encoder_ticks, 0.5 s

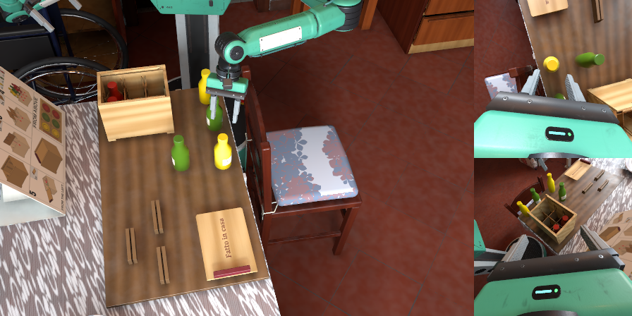R joints 26 64 20 125 -66 94 -13, 426 -343 378, 35 68 -64, 88 -48 -2, 110. L joints 97 37 -93 101 -101 77 54, 654 131 210, 34 -8 -94, -21 -98 0, 54. Torso joints 566. Base. Camera 1630 156 1281, -61 1 -79, -1 100 2
2340,2778,2272,3470,1292,3114,1901,110,3154,2465,985,3199,902,2925,2668,54,566,0,0,2048

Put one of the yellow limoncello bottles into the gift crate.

2341,2778,2271,3470,1292,3114,1901,110,3127,2460,975,3184,875,2899,2671,54,566,0,0,2048
